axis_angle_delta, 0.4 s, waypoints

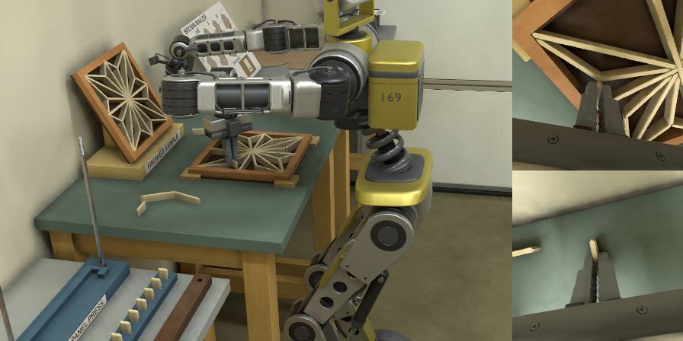R 658 -311 16, 31 0 -95, 0 -100 0, 5. L 331 58 38, -4 4 -100, -71 -70 0, 5. Base. Camera -248 1648 815, 28 -86 -43, -96 -28 -6

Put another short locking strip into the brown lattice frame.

right position: 0.0 0.0 0.0; gripper: 0.0
left position: 0.0 0.1 -0.3; rotation: -0.65 -0.76 -0.09 2.5; gripper: 0.0
base: 0.0 0.0 0.0
